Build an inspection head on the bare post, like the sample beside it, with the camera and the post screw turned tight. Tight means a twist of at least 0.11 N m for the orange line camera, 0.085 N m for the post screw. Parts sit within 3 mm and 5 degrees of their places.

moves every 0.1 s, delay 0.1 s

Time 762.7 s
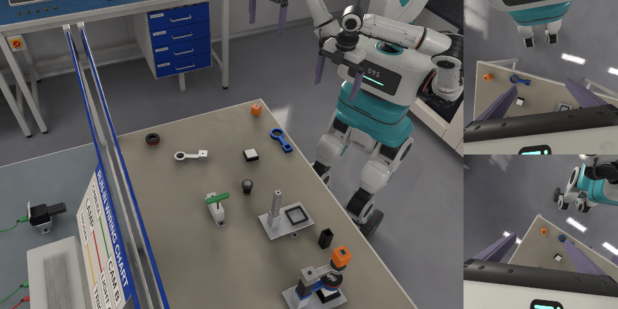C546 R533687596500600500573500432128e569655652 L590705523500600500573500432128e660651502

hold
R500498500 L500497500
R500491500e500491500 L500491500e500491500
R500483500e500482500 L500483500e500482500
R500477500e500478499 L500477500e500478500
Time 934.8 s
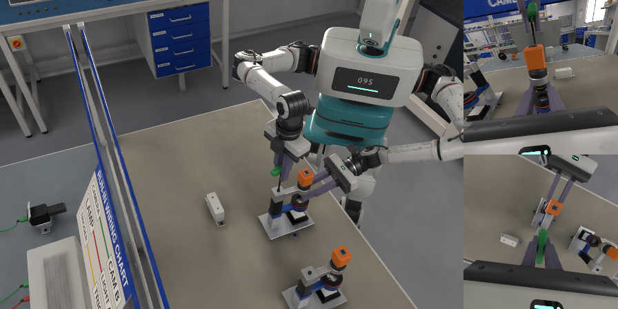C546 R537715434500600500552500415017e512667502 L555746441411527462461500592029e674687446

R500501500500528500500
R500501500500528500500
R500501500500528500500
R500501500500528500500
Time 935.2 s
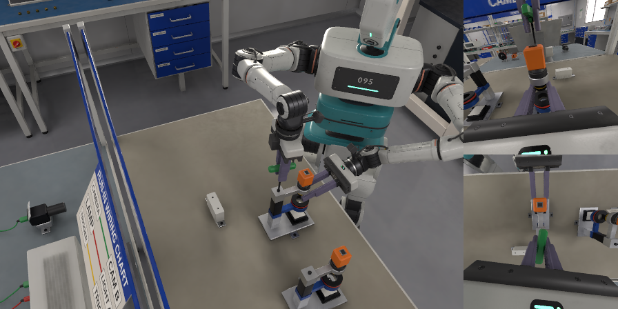C546 R537715434500600500512500401017e512665502 L555746441411527462461500592029e674687446

R500501500500528500500
R500501500500528500500
R500500499500528500500
R500500499500528500500
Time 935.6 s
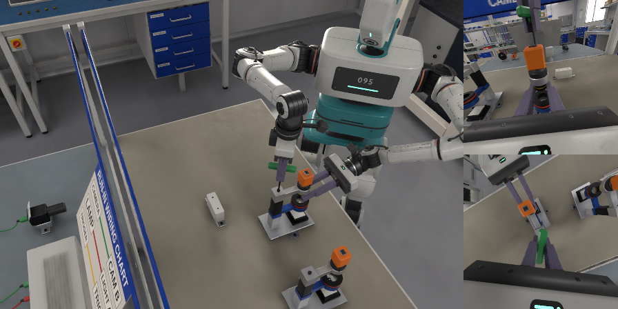C546 R537715434500600500469500405017e512665502 L555746441411527462461500592029e674687446

R500500500500528500500e501495503
R500500500499528500500
R500500500499527500500
R499500499500521500500
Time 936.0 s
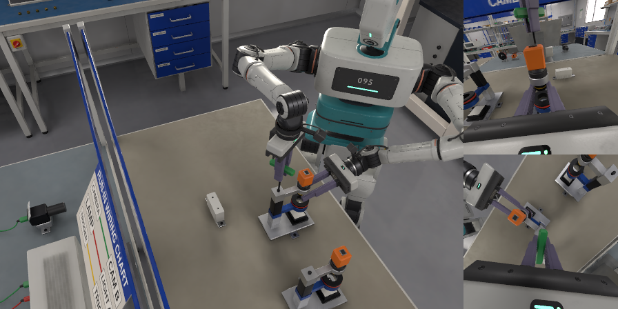C546 R537715434500600500432500426017e512663503 L555746441411527462461500592029e674687446

R499500499500513500500
R500500499500510500500
R500500499499510500500
R500500499499509500500
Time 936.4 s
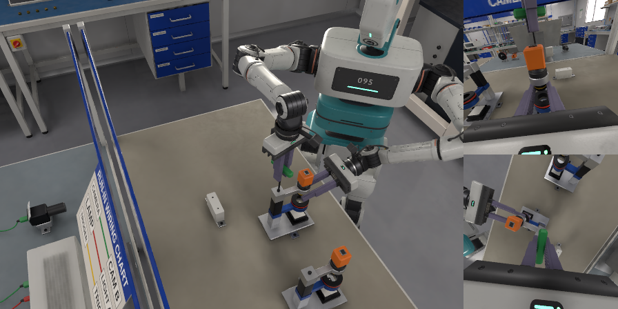C546 R537715434500600500420500440017e512663503 L555746441411527462461500592029e674687446

R500500499500510500500
R500500499500518500500
R500500500499525500500
R499500500499528500500
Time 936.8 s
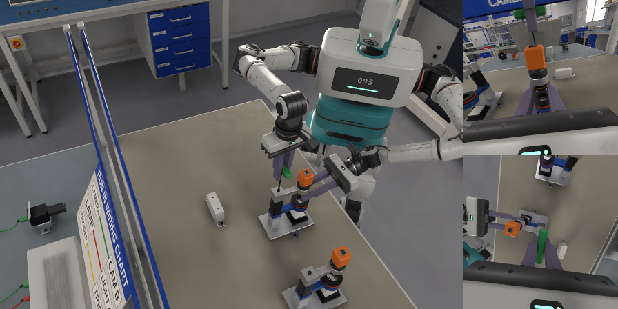C546 R537715434500600500407500462017e513662503 L555746441411527462461500592029e674687446

R499500499500528500500
R500500499500528501500
R500500499500527501500
R499500499499521500500
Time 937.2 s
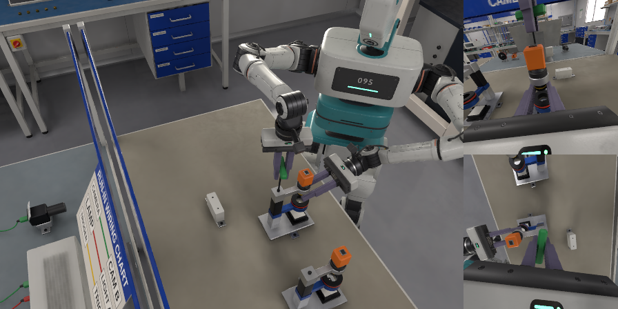C546 R537715434500600500400500504017e513662503 L555746441411527462461500592029e674687446

R499500500499514500500
R499500499500510501500e502495502
R499500499500509501500
R499500499500510501500
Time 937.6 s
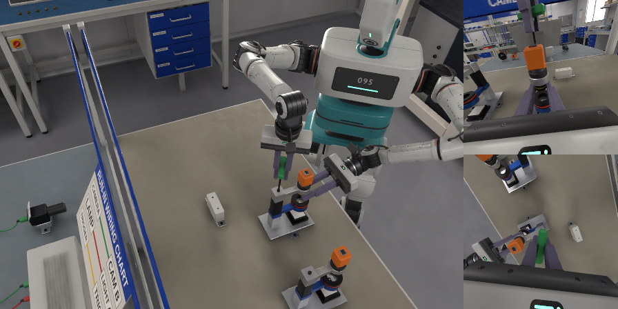C546 R537715434500600500402500521017e513660504 L555746441411527462461500592029e674687446

R499500500499511500500
R499500500499518500500
R499500499500525501500
R499500499500528501500
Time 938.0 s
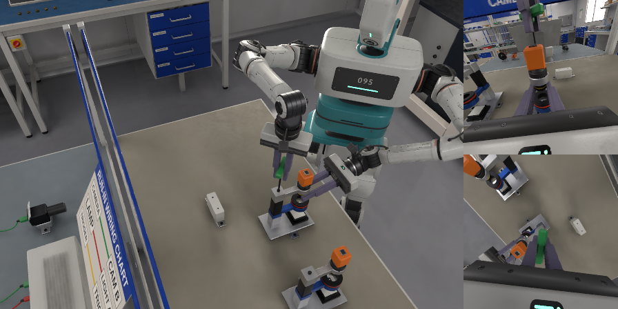C546 R537715434501600500411501546017e513660504 L555746441411527462461500592029e674687446

R499500499500529501500
R499500500500529501500
R499500500500529501500
R499500500500529501500
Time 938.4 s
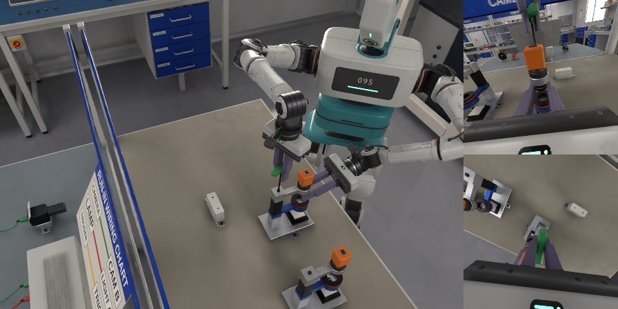C546 R537715434500600500439500579017e514658504 L555746441411527462461500592029e674687446

R499500500500527501500
R499500500500521501500
R499500500500514501500
R500500500500499500500
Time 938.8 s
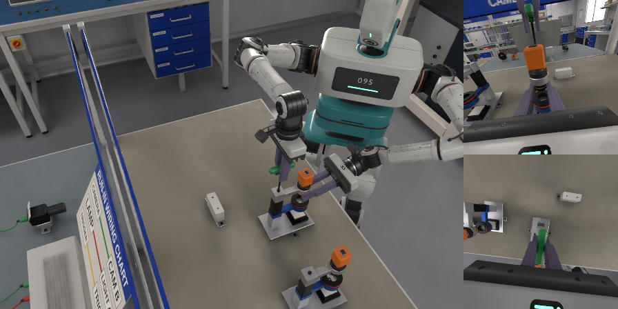C546 R537715434500600500464500593017e514658505 L555746441411527462461500592029e674687446

hold
hold
hold
hold
hold
